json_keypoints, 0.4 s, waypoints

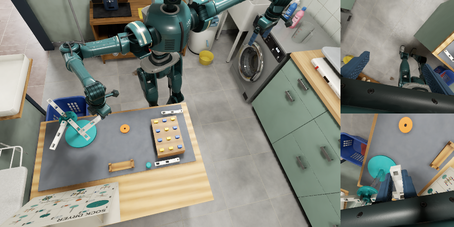R 257 -564 277, -11 -10 -99, 96 24 -13, 20. L 414 302 463, 0 0 -100, 0 -100 0, 110. Base. Camera 760 -591 1070, -35 34 -87, 59 80 7
{"right": {"points": [270.5, -552.0, 395.2, 237.9, -568.9, 279.2, 275.9, -559.4, 273.9]}, "left": {"points": [414.5, 301.7, 582.6, 414.4, 236.7, 462.6, 414.5, 366.7, 462.6]}, "base": [0.0, 0.0, 0.000]}

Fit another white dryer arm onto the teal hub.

{"right": {"points": [185.5, -685.4, 412.5, 168.1, -688.7, 293.4, 188.0, -689.6, 292.2]}, "left": {"points": [414.5, 301.5, 582.6, 414.4, 236.5, 462.6, 414.5, 366.5, 462.6]}, "base": [-0.1, -0.2, 0.000]}
